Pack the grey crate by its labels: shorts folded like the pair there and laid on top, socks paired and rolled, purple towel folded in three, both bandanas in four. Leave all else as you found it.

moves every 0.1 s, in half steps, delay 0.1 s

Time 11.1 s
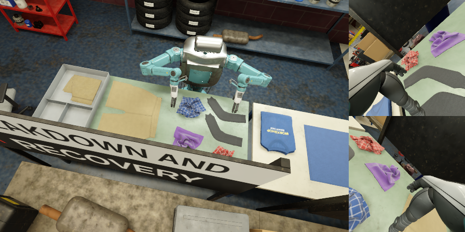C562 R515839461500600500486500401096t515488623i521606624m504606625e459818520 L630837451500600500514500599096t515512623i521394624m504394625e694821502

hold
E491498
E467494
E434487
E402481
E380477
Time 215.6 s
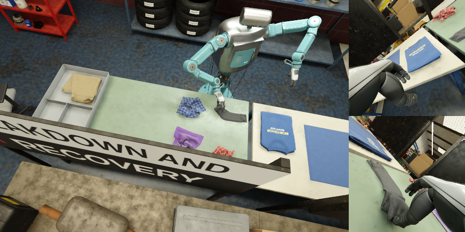C562 R619885475512592462526461412069t515505624i521589626m504589625e545812523 L757841512500600500487500599043t515482624i521424625m504424626e784759594

R506492481504500501500
R506492481
R505494479504500501500
R507494479504500501500
R507496479504500501500
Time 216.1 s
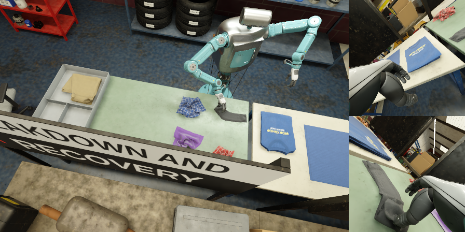C562 R621883470510593465527464411069t515505624i521589626m504589625e546811521 L757841512500600500487500599043t515482624i521424625m504424626e784759594

R505498479504500501500
R505500479504500501500
R505502479504500501500
R507504479504500501500
R507504479504500501500
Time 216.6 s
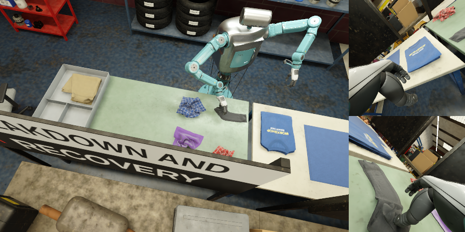C562 R622883464509595469527468409069t515505624i521589626m504589625e548810519 L757841512500600500487500599043t515482624i521424625m504424626e784759594

R506506481504500499500
R504506483502500500500
R504504487502500500500
hold
hold
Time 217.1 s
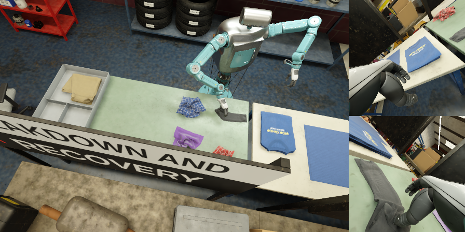C562 R623884460509596472527471408069t515505624i521589626m504589625e551811516 L757841512500600500487500599043t515482624i521424625m504424626e784759594

hold
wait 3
R501502496500498502500
R503504492
R504504487500498500500e509496491
R506504485500496500500t501499500
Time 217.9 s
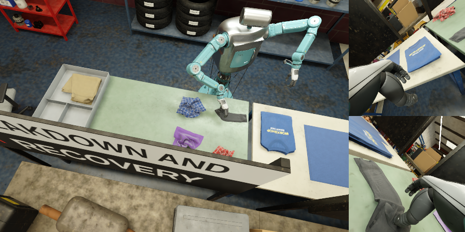C562 R624885459509596472528471409069t515505624i521589626m504589625e551811516 L757841512500600500487500599043t515482624i521424625m504424626e784759594

R508506485
R508508485500496502500
R510506485502496502500
R510506485502494500500
R510508485500494500500
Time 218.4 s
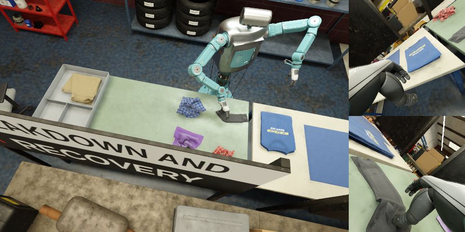C562 R626886455509596474532472409070t515504624i521589626m504589625e554811513 L757841512500600500487500599043t515482624i521424625m504424626e784759593

R508510485500496500500
R507508489500496500500t500501500
R505508493
R503508495
hold
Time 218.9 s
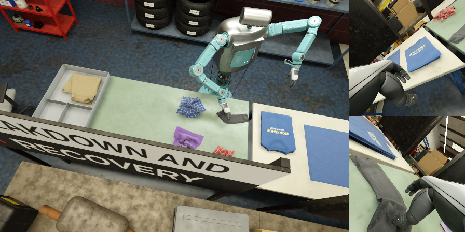C562 R628887452510596475535473410070t514504624i521589626m504589625e556811512 L757841512500600500487500599043t515482624i521424625m504424626e784759593

hold
Rt501501501
Rt502501501
hold
R498508500t502501500
R498504500
R496494501498498498500
R496484501496498499500
R494476501494498497500
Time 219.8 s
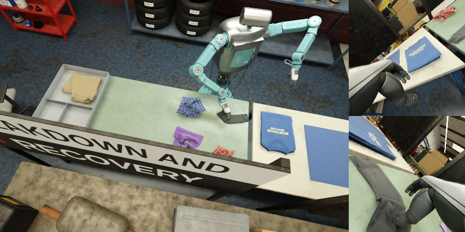C562 R628886452510596474536472411069t516505625i521589626m504589625e556811512 L757841512500600500487500599043t515482624i521424625m504424626e784759593

R493476505492498497500
R489484510494496497500t499500500
R489490520495494497500t499502500i500499500m500499500
R488492530495494497500t499506500i500496500m500498500
R489496536494496497500t500501500i500499500m500499500
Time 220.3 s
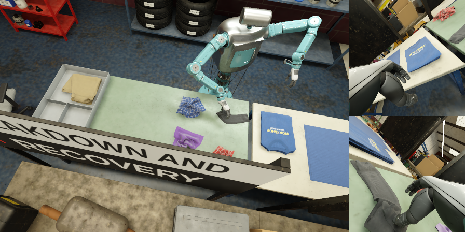C562 R626881455514594470538467414068t515505625i521589626m504589625e551809515 L757841512500600500487500599043t515482624i521424625m504424626e784759594

R486502534494496499500t500499500
R486510530496496499500t500498500i500501500
R488518528495496497500
R491524519495496497500e495506509
R495528511
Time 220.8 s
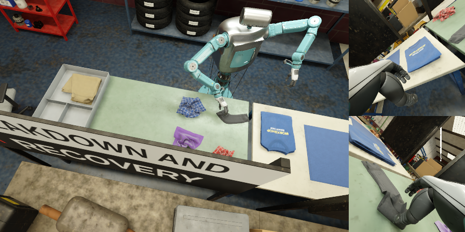C562 R622883463517592465541462417066t515506625i521588626m504588625e546810521 L757841512500600500487500599043t515482624i521424625m504424626e784759594

R498528502
R500524500
R500514500
R500508500
hold
